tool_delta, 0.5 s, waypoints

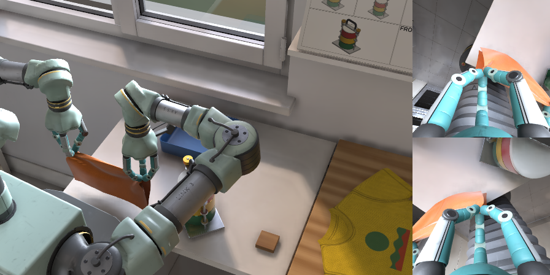R -205 1057 939, -3 100 -8, 9 -8 -99, 1, tips 0 -11 146, 5 2 147, -9 2 147. L -412 1057 1040, -4 100 -8, 82 7 56, 0, tips 0 13 145, 2 -1 146, -9 -2 146. Base. Camera 1205, -3 70 71, 100 4 0

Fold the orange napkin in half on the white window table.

R509484529489494500521t500521487i472485477m529488479 L509515529511494500519t500481489i476514478m527512480 B500500500
